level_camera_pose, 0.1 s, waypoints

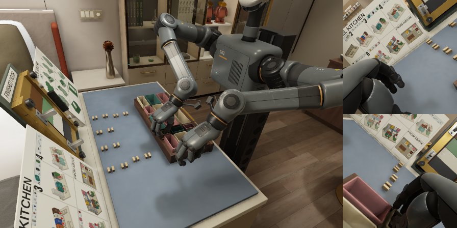R 2 557 671, -4 100 -2, -84 -5 -54, 12, tips 16 33 123, 25 61 124, 6 61 124, -13 41 62. L 98 487 475, 0 100 0, 88 0 47, 47, tips 17 -15 123, 26 -78 124, 6 -78 124, -13 -41 66. Base. Camera 632, 4 56 83, 100 -7 0
R501639418496600498416495446012t500500500i500500500m500500500r500500500 L524622369500600500588500547047t500500500i500500500m500500500r500500500 B500500500

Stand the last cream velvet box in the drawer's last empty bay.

R501639418496600499416496446013m500499500r500499504 L524622369500600500588500548047i500501500
